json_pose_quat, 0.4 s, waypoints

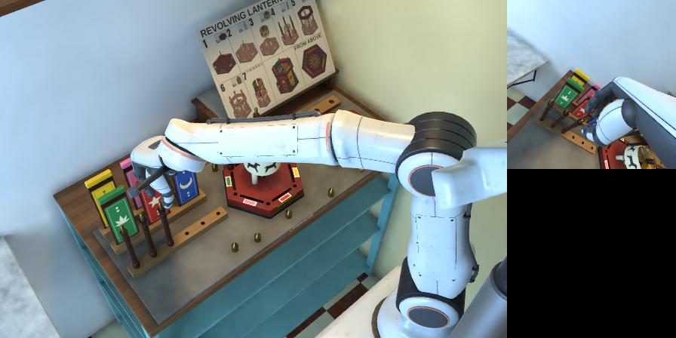R 600 265 235, 1 -1 -100, 100 -1 1, 28, tips 21 41 177, 34 91 178, 9 91 178, -14 57 94, -30 56 85. Base. Camera -92 539 1129, 52 -41 -75, -64 -77 -2
{"arm": {"position": [0.600, 0.265, 0.235], "rotation": [0.007, 0.712, 0.702, -0.003], "gripper": 0.028, "thumb": [0.021, 0.041, 0.177], "index": [0.034, 0.091, 0.178], "middle": [0.009, 0.091, 0.178], "ring": [-0.014, 0.057, 0.094], "little": [-0.030, 0.056, 0.085]}, "base": [0.000, 0.000, 0.000]}

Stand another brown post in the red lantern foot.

{"arm": {"position": [0.600, 0.272, 0.235], "rotation": [0.003, 0.711, 0.703, 0.001], "thumb": [0.022, 0.041, 0.177], "index": [0.034, 0.092, 0.178], "middle": [0.009, 0.092, 0.178], "ring": [-0.014, 0.057, 0.093], "little": [-0.030, 0.055, 0.084]}}
